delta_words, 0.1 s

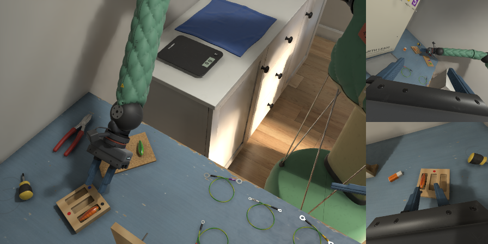R -234 839 487, -41 63 -66, -85 0 53, 35. L 279 614 284, -92 19 34, 23 -44 87, 110. Camera 910, 0 76 65, 100 0 0

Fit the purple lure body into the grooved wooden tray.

R right 5 away 26 ccw 10 L near 1 tipaway 0
